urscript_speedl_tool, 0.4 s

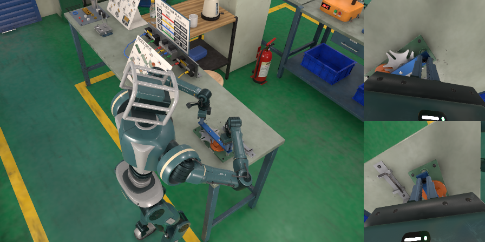R 279 1388 1062, -1 100 0, -92 0 -40, 12. L 139 1388 1261, -1 100 1, 20 0 98, 13. Base. Camera 1467, 1 74 67, 100 -1 0

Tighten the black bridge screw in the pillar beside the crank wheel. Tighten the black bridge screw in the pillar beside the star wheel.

speedl(in_tool([0.001, 0.000, 0.000, 0.00, 0.01, -0.04]), a=5) # right
rq_move(192) # right
speedl(in_tool([0.001, 0.001, 0.000, 0.00, 0.00, -0.03]), a=5) # left
rq_move(193) # left
set_base([0.000, 0.000, 0.000])
